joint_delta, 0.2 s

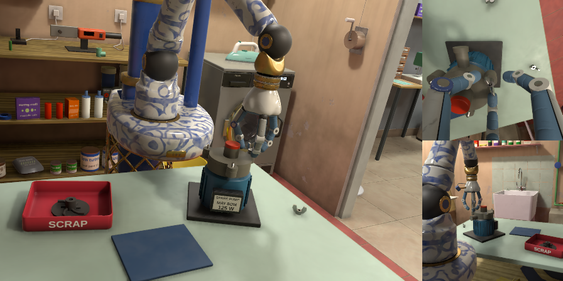R joints -4 22 21 104 -10 55 -14, 472 154 151, 1 -1 -100, 73 69 0, 40, tips 0 -29 147, 24 14 147, -24 13 147. Torso joints 515. Base. Camera 1257 -263 486, -87 34 -35, 31 94 14

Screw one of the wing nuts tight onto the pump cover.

R491499484500507500565481t500512500i490495500m510494500 B500500500
